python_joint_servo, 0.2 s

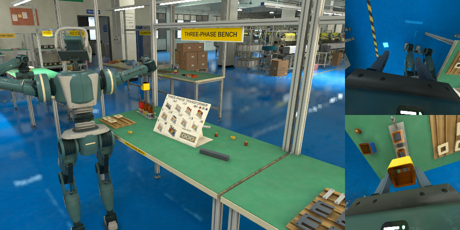R joints 46 117 -45 95 -71 92 -16, 255 -603 1080, 1 1 -100, -3 100 1, 59. L joints 125 71 -95 125 -64 107 -124, 318 288 1124, 0 0 -100, 0 -100 0, 71. Torso joints 395. Base. Camera -1772 354 1506, 81 -49 -30, -52 -85 0
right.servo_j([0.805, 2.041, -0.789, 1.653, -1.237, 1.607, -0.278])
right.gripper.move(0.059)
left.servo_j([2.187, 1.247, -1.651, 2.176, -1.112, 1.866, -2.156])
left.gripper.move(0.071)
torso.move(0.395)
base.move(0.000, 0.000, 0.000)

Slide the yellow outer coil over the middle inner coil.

right.servo_j([0.837, 2.048, -0.946, 1.713, -1.262, 1.465, -0.268])
right.gripper.move(0.052)
left.servo_j([2.187, 1.249, -1.651, 2.176, -1.113, 1.866, -2.158])
